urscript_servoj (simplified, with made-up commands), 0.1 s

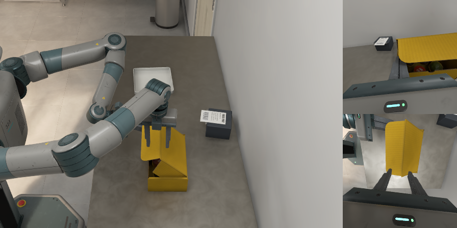R joints 119 19 -108 79 -61 85 -30, 665 -75 242, 2 5 -100, 100 -8 2, 58. L joints 96 28 -112 132 17 -98 115, 656 104 120, 92 3 -39, 4 -100 3, 2. Torso joints 637. Base. Camera 658 -1040 1316, 4 72 -69, 100 -1 4
right: servoj([2.0814, 0.3276, -1.8828, 1.3772, -1.0694, 1.4898, -0.5248])
right: rq_move(139)
left: servoj([1.6718, 0.4883, -1.9526, 2.3044, 0.3029, -1.7024, 2.0006])
left: rq_move(252)
set_torso([0.637])
set_base([0.000, 0.000, 0.0000])

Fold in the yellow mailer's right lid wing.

right: servoj([2.0313, 0.1755, -1.8714, 1.2672, -1.0590, 1.5286, -0.5642])
left: servoj([1.6707, 0.4897, -1.9530, 2.3043, 0.2993, -1.7012, 2.0034])
left: rq_move(255)
set_base([0.000, 0.000, 0.0004])
